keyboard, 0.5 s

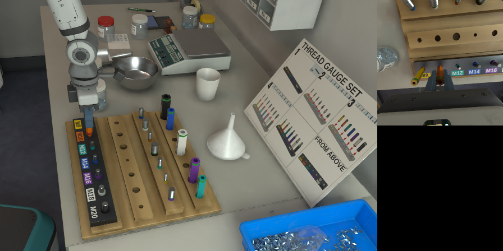R -202 697 838, 1 100 0, 32 0 -95, 15. Base. Camera 782, 7 63 77, 99 -10 0

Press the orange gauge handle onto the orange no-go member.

> a1 r1 z16
